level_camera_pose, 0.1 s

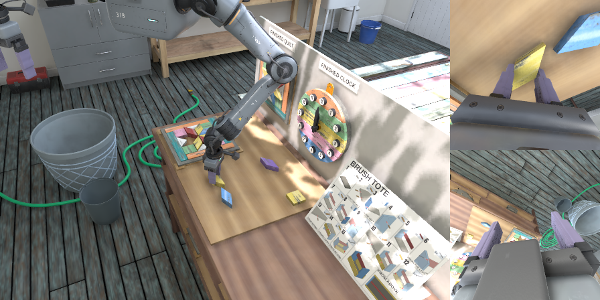R -547 399 822, 0 100 0, -91 0 41, 94. L -38 992 1038, 0 100 0, -36 0 -93, 39. Base. Camera 1034, 0 63 78, 100 -1 0
R363600456500600500409500541094 L491748509500600500464500407039 B500500500

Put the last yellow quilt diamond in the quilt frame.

L490747509500600500464500407028
